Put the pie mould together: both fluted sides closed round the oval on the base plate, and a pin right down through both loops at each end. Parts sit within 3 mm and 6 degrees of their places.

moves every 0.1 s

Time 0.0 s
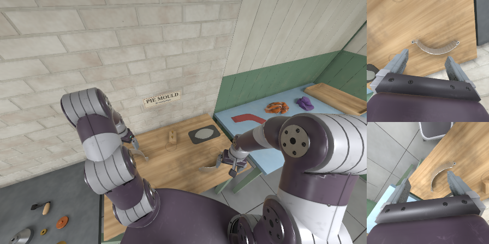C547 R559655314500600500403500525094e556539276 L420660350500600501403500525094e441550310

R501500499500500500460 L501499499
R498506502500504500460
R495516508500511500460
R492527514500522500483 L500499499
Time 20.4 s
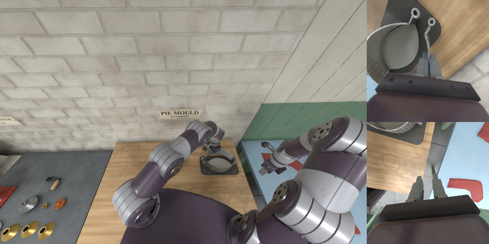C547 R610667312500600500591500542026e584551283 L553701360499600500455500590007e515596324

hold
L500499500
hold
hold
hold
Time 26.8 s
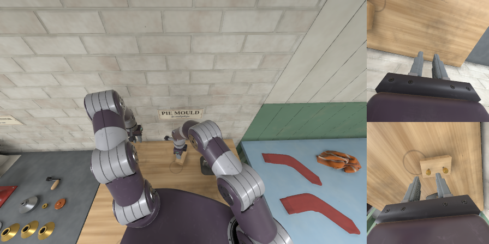C547 R497689351500600500528500596040e519580309 L428667364501600500400501492026e444558321

R502499499
hold
hold
hold
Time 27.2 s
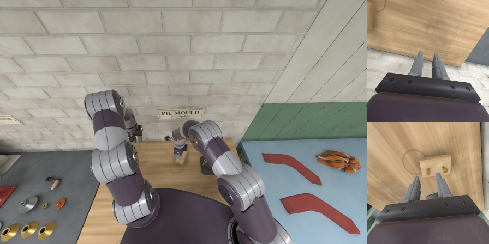C547 R497689351500600500528500596040e519580309 L428667364501600500400501492026e444558321

R501508499500500500494
R502517499500500500492
R503522499
R502522500
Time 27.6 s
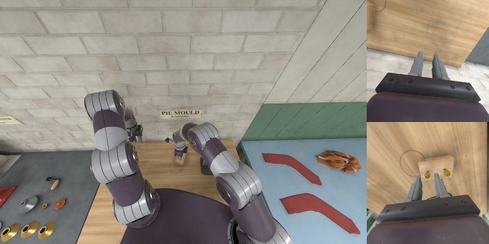C547 R497697351500600500528500596032e518585311 L428667364501600500400501492026e444558321

R501519499
R501514499
R501508499
hold
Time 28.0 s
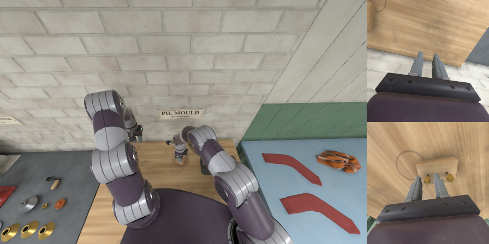C547 R497702351500600500528500596032e518590312 L428667364501600500400501492026e444558321

hold
R500498499500500501468
hold
R501499499
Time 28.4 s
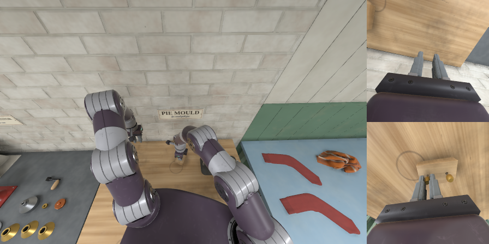C547 R497702351500600500528500596013e518590312 L428667364501600500400501492026e444558321

hold
hold
hold
R501489498
R500479498
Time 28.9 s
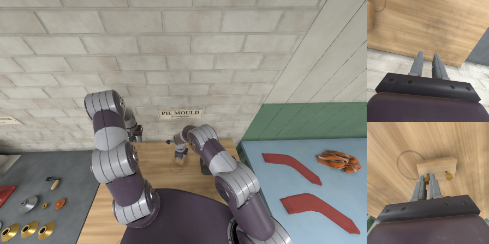C547 R497699351499600500528500596013e518589312 L428667364501600500400501492026e444558321

R500472499 L501498498
R504469498
R519471496500497499500
R537476493500493499500
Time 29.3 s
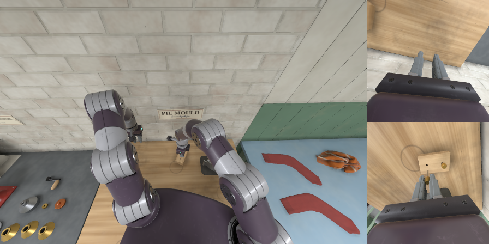C547 R503687350500600501525499597013e522578309 L429667364501600500400501492026e444558321

R552481491499489500500
R561484489499487500500
R564489489500488499500
R562494489500489499500
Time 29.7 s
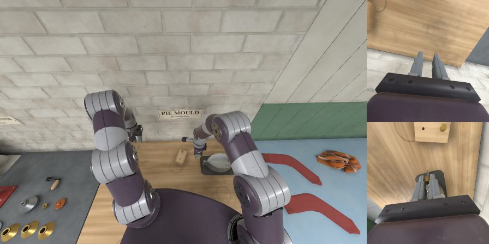C547 R527682346499600501508499600013e535567307 L428667364501600500400501492026e444558321

R549500490499491499500
R534502493499495499500
R518502496500498499500
R506501498500499499500
